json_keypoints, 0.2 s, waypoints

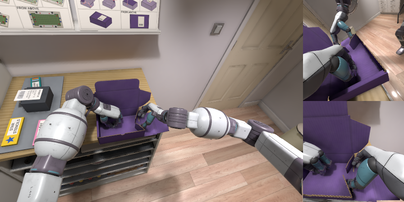R 726 -37 924, 21 49 -84, 89 -46 -5, 57, tips 21 20 153, 30 97 154, 6 97 154. L 777 113 901, 0 -1 -100, 24 97 -1, 0, tips 22 -52 151, 29 -70 153, 6 -72 153. Base. Camera 330 243 1630, 52 -42 -74, -49 -86 14
{"right": {"points": [701.3, -96.7, 1025.3, 691.7, -19.7, 925.9, 760.4, -55.1, 922.0], "thumb": [20.7, 19.6, 153.1], "index": [29.9, 97.3, 154.5], "middle": [5.9, 97.4, 154.3]}, "left": {"points": [777.3, 114.2, 1021.4, 779.9, 122.6, 901.3, 775.1, 103.2, 901.5], "thumb": [21.9, -52.1, 150.7], "index": [29.4, -69.6, 152.8], "middle": [6.0, -72.3, 153.4]}, "base": [0.0, 0.0, 0.000]}

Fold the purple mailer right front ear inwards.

{"right": {"points": [698.3, -75.4, 1020.8, 689.2, 3.5, 922.9, 758.1, -30.4, 919.4], "thumb": [22.4, 20.2, 153.2], "index": [29.3, 97.5, 154.4], "middle": [5.9, 97.6, 154.1]}, "left": {"points": [778.2, 117.1, 1003.2, 781.9, 131.6, 883.1, 774.7, 102.4, 883.2], "thumb": [21.0, -43.7, 153.2], "index": [29.6, -73.5, 154.5], "middle": [5.9, -73.6, 154.1]}}
